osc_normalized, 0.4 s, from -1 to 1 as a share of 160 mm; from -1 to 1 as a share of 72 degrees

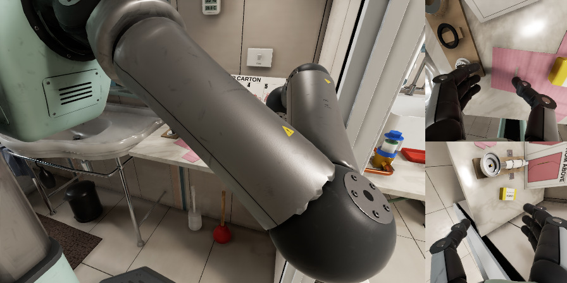R 435 -437 986, 57 7 -82, 82 -1 57, 96, tips 0 -58 145, 23 56 147, 0 56 147, -23 56 146. L 540 -14 900, 5 24 -97, -21 -94 -25, 57, tips 0 38 145, 23 -37 147, 0 -37 146, -23 -37 146. Base. Camera -168 -498 1326, 79 37 -49, 43 -90 0

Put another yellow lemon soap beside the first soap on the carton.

[0.228, 0.063, -0.062, 0.034, 0.099, -0.040, -0.51, 0.000, 0.000, 0.000, 0.000, 0.000, 0.000, 0.000, 0.000, 0.000, 0.000, 0.000, 0.000, 0.005, 0.000, -0.016, 0.000, 0.000, 0.000, 0.08, 0.000, 0.000, 0.000, 0.000, 0.000, 0.000, 0.000, 0.000, 0.000, 0.000, 0.000, 0.000, 0.000, 0.000, 0.000]
